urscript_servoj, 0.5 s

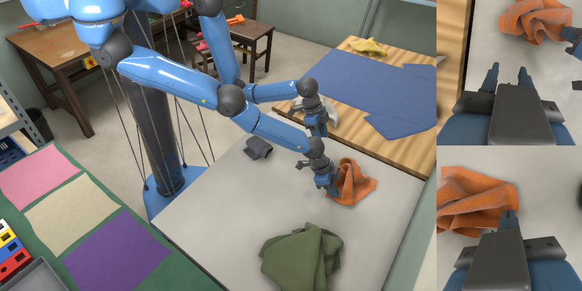R joints -28 60 6 -14 -36 25, 731 92 170, 51 11 -85, 21 -98 0, 4. L joints 5 13 105 2 -91 -5, 595 251 244, 45 0 -89, -1 -100 0, 44. Torso joints 660. Base. Camera 780 -615 1047, -44 53 -72, 79 61 -3
servoj([-0.4856, 1.0495, 0.0996, -0.2420, -0.6331, 0.4369]) # right
rq_move(245) # right
servoj([0.0855, 0.2269, 1.8289, 0.0384, -1.5891, -0.0821]) # left
rq_move(136) # left
set_torso([0.660])
set_base([0.000, 0.000, 0.0000])

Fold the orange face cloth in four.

servoj([-0.4830, 0.8985, 0.4290, -0.1948, -0.8068, 0.3735]) # right
rq_move(255) # right
servoj([0.0805, 0.2343, 1.8167, 0.0358, -1.5842, -0.0781]) # left
rq_move(147) # left
set_torso([0.661])
set_base([0.000, 0.000, -0.0002])
